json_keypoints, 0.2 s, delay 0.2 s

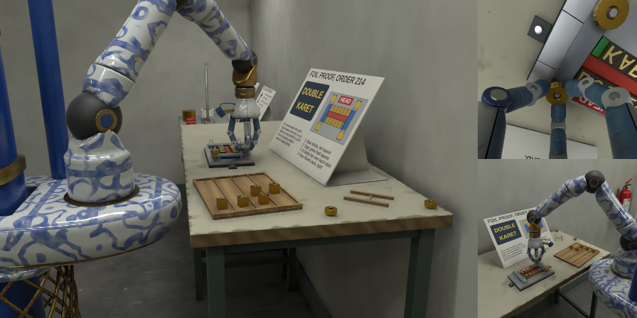R 428 315 50, 0 0 -100, 1 100 0, 19, tips 0 -18 146, 15 9 146, -14 10 146. Base. Camera 236 -938 359, 13 96 -26, 99 -14 -2
{"arm": {"points": [428.4, 315.3, 169.7, 427.7, 295.7, 49.7, 428.1, 335.0, 49.8], "thumb": [0.0, -17.8, 146.4], "index": [15.3, 9.0, 145.8], "middle": [-14.4, 9.9, 146.1]}, "base": [0.0, 0.0, 0.000]}

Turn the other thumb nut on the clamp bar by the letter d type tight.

{"arm": {"points": [428.7, 315.4, 170.4, 417.7, 308.4, 50.5, 438.1, 322.2, 50.3], "thumb": [0.0, -7.4, 141.9], "index": [4.4, 2.3, 139.8], "middle": [-4.0, -0.5, 139.1]}, "base": [-0.1, 0.1, 0.000]}
